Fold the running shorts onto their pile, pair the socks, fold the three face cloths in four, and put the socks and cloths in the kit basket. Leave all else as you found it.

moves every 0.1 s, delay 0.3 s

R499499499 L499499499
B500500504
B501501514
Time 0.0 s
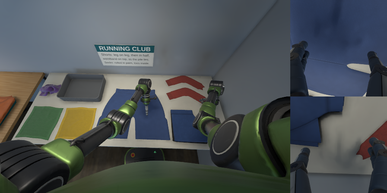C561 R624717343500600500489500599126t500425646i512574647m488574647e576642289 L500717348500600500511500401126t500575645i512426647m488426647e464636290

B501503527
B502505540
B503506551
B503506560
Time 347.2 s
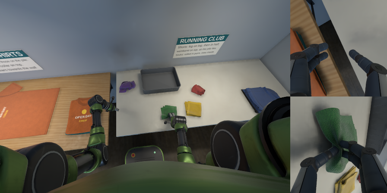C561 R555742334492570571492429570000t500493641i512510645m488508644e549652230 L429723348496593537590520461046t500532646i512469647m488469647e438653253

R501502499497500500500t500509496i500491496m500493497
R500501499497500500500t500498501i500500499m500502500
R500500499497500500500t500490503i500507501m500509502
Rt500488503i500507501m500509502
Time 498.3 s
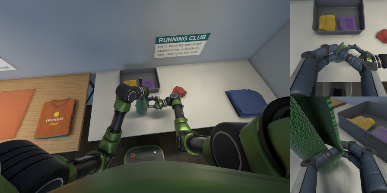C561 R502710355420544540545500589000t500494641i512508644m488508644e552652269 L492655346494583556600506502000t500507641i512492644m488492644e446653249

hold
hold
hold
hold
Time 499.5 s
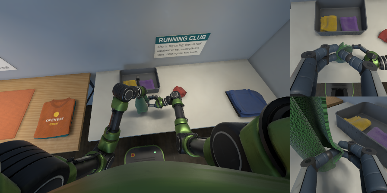C561 R504707357424549543546493589000t500494640i512508644m488508644e552653266 L487655348494583556600507500000t500507641i512492644m488492644e445653249

R506476509505503486500 L472506510498503503500
R504476510505504486500t500520488 L473506511498503502500
R504475510505505486500 L475506512498503502500
R502475510504506486500 L477507513
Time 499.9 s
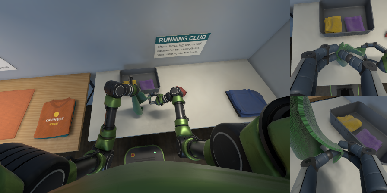C561 R507699360435558548546480586000t500494640i512508644m488508644e551653262 L476657351494584554599510496000t500507641i512492644m488492644e444653250

R501475511504507486500m500481490 L479508514498502501500
R500475512504507486500t500520488 L480509515498502501500
R499475512503507486500 L480510515498503501500
R499476513503508487500 L482511516497502501500
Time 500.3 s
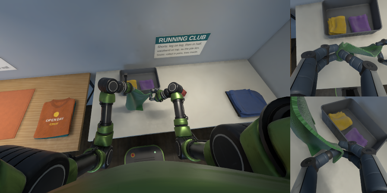C561 R509691364449566555546467582000t500495640i512508644m488509644e551653261 L467660356494585553599511493000t500507641i512492644m488492644e443653253

R499476513503508487500i500481491 L483512516497502501500
R499477513502508487500 L484512517497502501500
R498476514502508487500 L486513517497502501500
R498479513501508488500t500520488m500480490 L488512516
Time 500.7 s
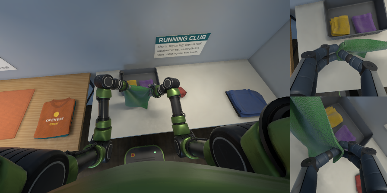C561 R509682369466571562547456576000t500495640i512508644m488509644e549653264 L461664362495587550599512489000t500507641i512492644m488492644e442652258

R498481512502507489500 L490511514498501501500
R498485509501506492500 L493509511498501501500
R498488507501505494500 L495506508
L497503504
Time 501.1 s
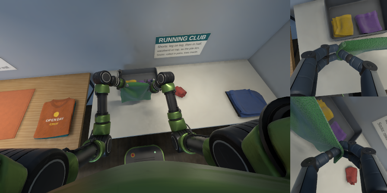C561 R509675374484574566547447571000t500495640i512508644m488509645e547652270 L456668368495588547598512487000t500507641i512492644m488492644e442651264

R500496501
hold
hold
hold
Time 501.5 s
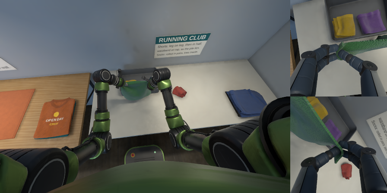C561 R509671377493574567547443568000t500495640i512508644m488509645e544651274 L454671371495589545598513486000t500507641i512492644m488492644e441650267

hold
hold
R501500499
hold
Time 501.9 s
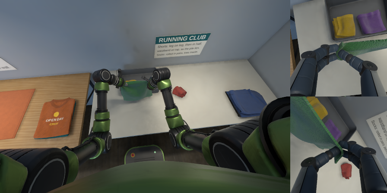C561 R509671377493574567547443568000t500495640i512508644m488509645e544651274 L454671371495589546598513486000t500507641i512492644m488492644e441650268

hold
R501500499
hold
hold
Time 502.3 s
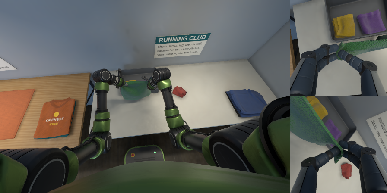C561 R509671377493574567547443568000t500495640i512508644m488509645e544651274 L454671371495589546598513486000t500507641i512492644m488492644e441650267

hold
hold
R501499498
hold
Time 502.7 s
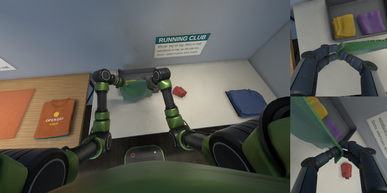C561 R509671377493574567547443568000t500495640i512508644m488509645e544651274 L454671371495589546598513486000t500507641i512492644m488492644e441650267

hold
hold
hold
hold
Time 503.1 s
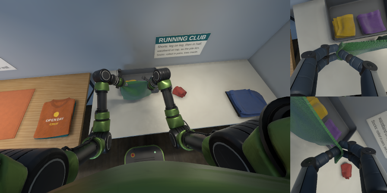C561 R509671377493574567547443568000t500495640i512508644m488509645e544651274 L454671371495589546598513486000t500507641i512492644m488492644e441650267

hold
hold
R501502495499500499500 L501504495
R502505490 L502509490499500500500
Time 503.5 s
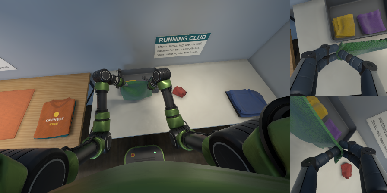C561 R509671377493574567547443568000t500495640i512508644m488509645e544651274 L454671371495589546598513486000t500507641i512492644m488492644e441650267

R503508484498500499500 L503516483498500499500
R503511479498500500500 L503519478
R503513476497500500500 L503521474498501500500
R503515474497500500500 L503521473
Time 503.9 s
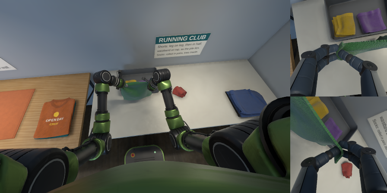C561 R509673375493575566546443568000t500495640i512508644m488509645e545651273 L454673369495589545598513486000t500507641i512492644m488492644e441650266

R504515473497500499500 L503520472498501500500
R504516472497500500500 L503518472
R504516472497500500500 L503517472499501500500
R504517471497500500500 L503517471498502501500
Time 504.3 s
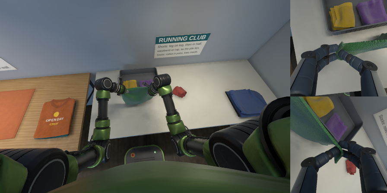C561 R510678367494577564546446570000t500495640i512508644m488509645e546653267 L456680361496590543598512485000t500507641i512492644m488492644e441652258

R504517471497500500500 L502517471
R503517471497500500500 L502517471498502501500
R503518472497499499500 L503519472
R503519473496499499500 L503520473
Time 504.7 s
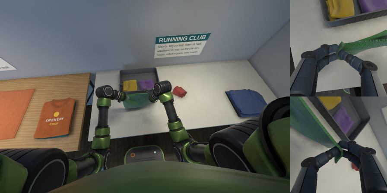C561 R512684357494579561546448572000t500495640i512508644m488509645e549654258 L457687351496591541598512483000t500507641i512492644m488492644e441654248

R504520474496499499500 L503521474499501500500
R504520475496500500500 L503521474499501501500
R503521475496500499500 L503521474498502501500
R503521475496499499500 L503522474
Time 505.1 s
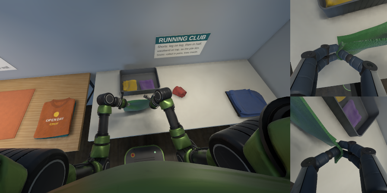C561 R512691347494582557545451575000t500495640i512508644m488509645e552654250 L457694342496592540598512482000t500507641i512492644m488492644e441654238

R503522475495499499500 L502523475
R503522476495499499500 L502523476499501500500
R503521479495499499500 L502521478
R503519481496499499500 L502519481499501500500
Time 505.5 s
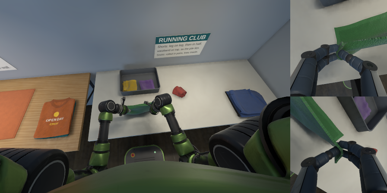C561 R513697340495584554544454577000t500495640i512508644m488509645e554654243 L458701334496592539597513480000t500507641i512492644m488492644e441653230

R502515485497499499500 L502516485
R502511488498499499500 L501512488
R501507493 L500507493
L500503496
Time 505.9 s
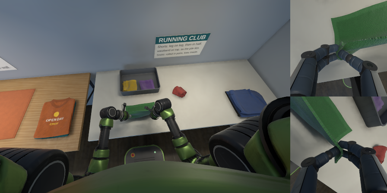C561 R514706331495587548542458580000t500495640i512508644m488509645e556653239 L459709326496593538597512479000t500507641i512492644m488492644e441652223

hold
hold
hold
hold
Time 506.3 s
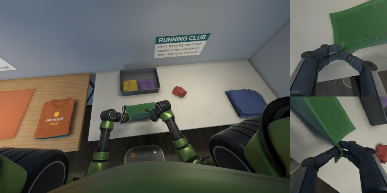C561 R515709329496588547541459581000t500495640i512508644m488509645e557653238 L459712323497593537597512478000t500507641i512492644m488492644e441652220

R501502503499500500500 L500502502
R502505508497499500500 L501504506500499500500
R502509514496498500500 L502508512
R502511518495498499500 L502511516500498500500
R501512521495498499500 L502511518500498500500
R501512522494498499500 L501511518500497499500
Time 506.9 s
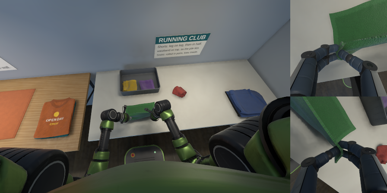C561 R515709331496589546541460582000t500495640i512508644m488509645e556653239 L460713324496593537597512479000t500507641i512492644m488492644e441652222

R501512522494498499500 L500510520500497499500
R500511522494498498500 L500510520499497499500
R500511522495498498500 L500509521499497499500
R500511523494497498500 L499509521499497499500
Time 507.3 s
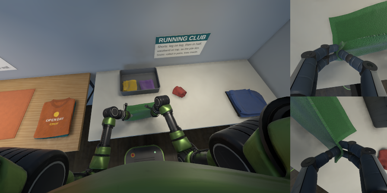C561 R515714337495592540539465585000t500495640i512508644m488508645e552654248 L460717330496593537597512481000t500507641i512492644m488492644e441653227

R500512523494497499500 L499509521498497499500
R499512522493498499500 L499510521498497498500
R499513520493498498500 L499511520498497498500
R499515520493498498500 L499512519497497498500
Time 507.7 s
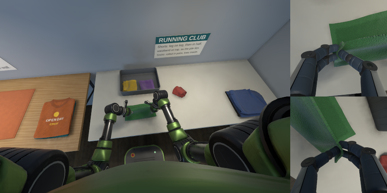C561 R515718345496594533535471589000t500495640i512508644m488508645e549654260 L460721338496593536598510485000t500507641i512492644m488492644e441654235

R499516519492497498500 L499513518497497499500
R499517518492497499500 L499514517496497499500
R499515516492498499500 L499514515496497499500
R499514513493498499500 L499513513496497499500
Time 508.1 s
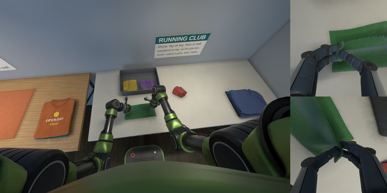C561 R515724353497597524532478592000t500495640i512508644m488508645e545651273 L460725345497595533599508488000t500507641i512492644m488492644e442654244

R499511510494498499500 L499510509497497499500t500479487
R500509507495498499500 L500507506498498499500
L500504503
hold
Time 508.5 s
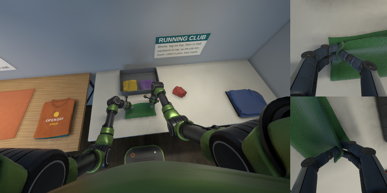C561 R515730359498599514529487595000t500495640i512508644m488508645e542646287 L460730351497596528599506492000t500507641i512492644m488492644e442653253

hold
R500499499 L500499499500500500500
hold
hold
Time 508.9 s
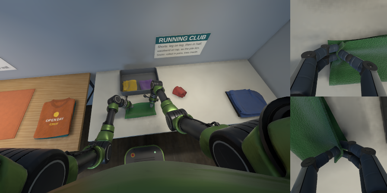C561 R515732361499600510527491596000t500495640i512508644m488508645e540643294 L460732353497597526600505493000t500507641i512492644m488492644e442652257

Rt500520488 L500500498
R500500499t500518490i500484492m500483491 L500501497t500481489i500518491m500518491
R500501499t500513494i500488495m500487494 L499501497t500484492i500514493m500514493
R500501499501500500500t500510496i500490497m500490496 L499501497500499499500t500486493i500513494m500513494
R501500500t500505498i500494498m500494497 Lt500491497i500508497m500508497
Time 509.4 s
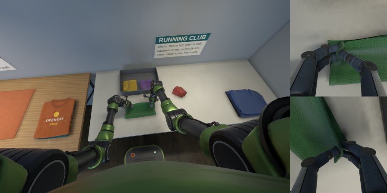C561 R514732361499600510527491596000t500495641i512508644m488508645e540643294 L460732353497597525600505493000t500507641i512492644m488492644e442652257

R501499501t500495502i500503500m500502500 L498500498t500503502i500498501m500498501
R501499502t500487504i500510502m500509501 Lt500511504i500491502m500490502
R501499503i500509502m500508502 L498499499t500512504i500491502
R501499504t500485503i500512502m500512502 L498499499t500514503i500488501m500488501
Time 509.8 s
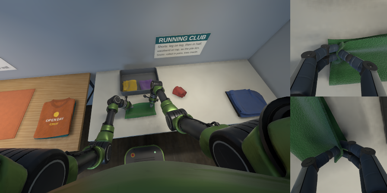C561 R514733361499599510527490596000t500495641i512508645m488509645e540643294 L460733352498597525600504494000t500508641i512492644m488492645e442652256

R501499504t500494501i500506501m500506501 L498499499t500506501i500494501m500495501
R501498504t500493500i500507500m500507500 L498498499t500506500i500493500m500493500
R501498503t500497500i500504500m500503500 Li500496500m500496500
R502497503t500495500i500505500m500505500 L499498499t500506500i500493500m500493500
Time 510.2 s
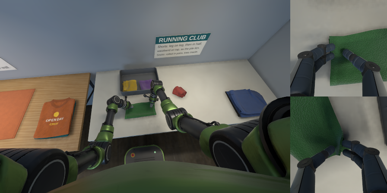C561 R515733362499599511527490596018t500482645i512517647m488517647e540642296 L459733352498597525600504494020t500519645i512483647m488482646e442652256

R503497501501501500500 L500497499t500503500i500497500m500496500
R504492500502503501500t500495500i500505500m500505500 L501493498499499500500t500506500i500494500m500493500
R505487498505505502500 L503487497498498500500t500503500i500497500m500497500
R506480498507507503500t500497500i500503500m500504500 L505482495496497499500t500506500i500494500m500494500
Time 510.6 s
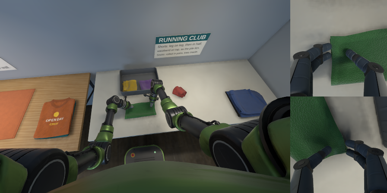C561 R515732364499599511527490596031t500475645i512524647m488523647e540641297 L458733352498597525600504494033t500526646i512476647m488476647e442652256

R507478496508508503500t500497500i500503500 L507478495496497499500t500503500i500496500m500497500
R507477496508508503500t500498500 L507479495496497499500t500505500i500495500m500495500
R506479497508508502500m500501500 L506481496496497499500
R505483498507507502500 L504485497t500504500i500497500m500497500
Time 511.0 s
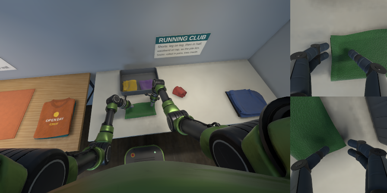C561 R517728364498599516533486593041t500471645i512528647m488528647e542644291 L459729351498597523600503496043t500531646i512471647m488470647e442653255

R503487498505505501500 L503488498498498499500t500502500m500498500
L502493498
R501497499501501500500 Li500499500
R500499499
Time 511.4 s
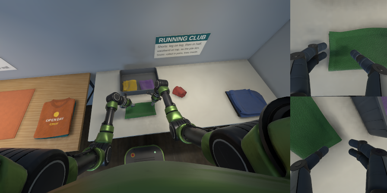C561 R519721364497597525542479588044t500469645i512530647m488530647e545649282 L461722350498598518600502499052t500535646i512466647m488466647e442653255

hold
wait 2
R507497499501503501500t500499500i500501500m500502500 L503499499499500500500t500502500i500498500m500498500
R515495500501508503500t500497500i500503500m500503500 L507499499499499500500t500504500i500496500m500496500
R525492500501513504500 L512499499498498500500t500503500
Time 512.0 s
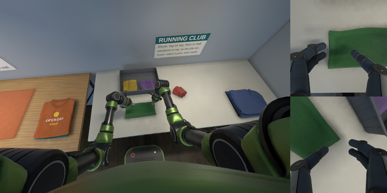C561 R519719363497596527544477587044t500469645i512530647m488530647e546649279 L462721350498598517600502500054t500536646i512465647m488465647e442653254

R531489501502516505500t500496500i500503500m500503500 L515500498t500503500i500496500m500496500
R534489500502518506500i500503500m500503500 L517501498498498499500t500503500
R534488501502518506500t500496500i500504500m500504500 L517501498498498499500t500503500i500497500m500497500
R533488500501518506500t500496500i500504500m500504500 L517501498498498499500
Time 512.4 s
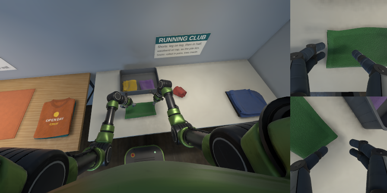C561 R524718364496596529552477582048t500467645i512532647m488532647e548650277 L464721350498599516600502501060t500539646i512462647m488462647e442653255

R532488501501519506500i500504500m500504500 L517502499498498500500t500502500i500498500m500498500
R531489500501519506500t500496500i500504500m500505500 L518503498498498499500i500498500m500498500
R529489500501518506500i500504500 L518503498497498499500t500502500i500498500m500498500
R526489500501517505500t500495500i500505500m500505500 L518504498497498499500
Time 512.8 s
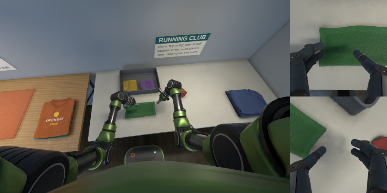C561 R534714364496595531568480570055t500463645i512535647m488535647e551652273 L469721349499599514600501504065t500542646i512459647m488460647e443653256

R524490500500516505500 L518505498498498500500
R522491499500516505500t500495500i500505500m500505500 L518507498498498500500t500501500i500499500m500499500
R521491500500515506500 L517508498498498499500i500499500m500499500
R521491500500515505500t500495500i500505500m500505500 L516509499497498499500
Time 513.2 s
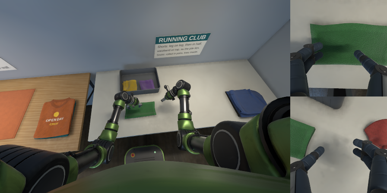C561 R546710365496594533585486551065t500459645i512540647m488540647e553652269 L476722349499599510600500506069t500544646i512457647m488457647e444652258

R521491500500515505500 L514511498497498499500
R521491500500516506500t500495500i500505500m500505500 L512513499497499499500
R522492501500517506500t500496500 L510515499497499499500
R521493501500516506500t500496500i500505500m500505500 L507518500497499500500
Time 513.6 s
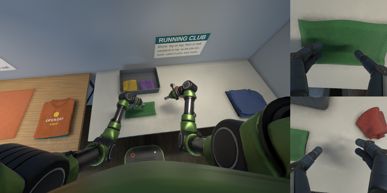C561 R554707365496594533594492533074t500454645i512545647m488545647e555653267 L482725349499600507600500509070t500544646i512457647m488457647e446651261

R519494501500515505500t500496500 L505520499497499501500
R515495500500512504500 L503519499497499502500
R511496500500509503500 L501516499
L500510499
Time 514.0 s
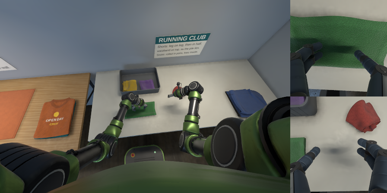C561 R562704365496594534599499514084t500449645i512550647m488550647e556653266 L486731348499600503599500510071t500544646i512457647m488457647e448650265

L499504499499500500500
R500499499500501500500 Lt500501500
hold
hold
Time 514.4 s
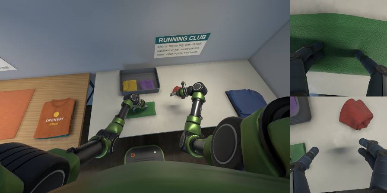C561 R566703366496594534600504501089t500446645i512552647m488552647e556653266 L487737348498600500599502511071t500544646i512456647m488456647e449649269

Lt500499500
Lt500493500i500505500m500505500
Lt500487499i500510500m500510500
Lt500483498i500513499m500513499
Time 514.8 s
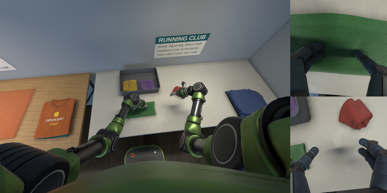C561 R567703366496594534600504501089t500446645i512552647m488552647e556653266 L487737349498600499599502511071t500544645i512456647m488456647e449649270

Lt500486498i500512499m500512499
Li500509499m500509499
Lt500496500i500506500
L500501499t500501501i500501500m500501500
